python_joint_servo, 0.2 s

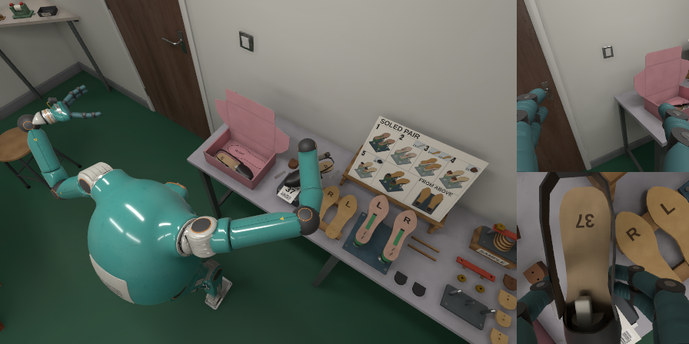R joints 90 78 -70 87 -99 82 -19, 582 -405 159, 23 -17 -96, -63 -78 -1, 60, tips 0 -61 146, 12 15 143, -12 18 144. L joints -6 47 88 115 -62 80 -129, 271 535 396, 93 -37 -7, -38 -90 -22, 126, tips 0 75 145, 12 -74 147, -12 -74 147. Torso joints 450. Base. Camera -112 -557 1213, 46 30 -84, 52 -85 -2
right.servo_j([1.570, 1.357, -1.214, 1.523, -1.728, 1.423, -0.334])
right.gripper.move(0.060)
right.move_thumb(0.000, -0.061, 0.146)
right.move_index(0.012, 0.015, 0.143)
right.move_middle(-0.012, 0.018, 0.144)
left.servo_j([-0.110, 0.817, 1.540, 2.000, -1.088, 1.404, -2.255])
left.gripper.move(0.126)
left.move_thumb(0.000, 0.075, 0.145)
left.move_index(0.012, -0.074, 0.147)
left.move_middle(-0.012, -0.074, 0.147)
torso.move(0.450)
base.move(0.000, 0.000, 0.000)

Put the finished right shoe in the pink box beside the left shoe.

right.servo_j([1.569, 1.358, -1.214, 1.519, -1.725, 1.422, -0.338])
right.gripper.move(0.046)
right.move_thumb(0.000, -0.055, 0.147)
right.move_index(0.012, 0.010, 0.141)
right.move_middle(-0.012, 0.011, 0.141)
left.servo_j([-0.111, 0.817, 1.541, 2.005, -1.089, 1.402, -2.252])
base.move(-0.001, 0.015, -0.022)
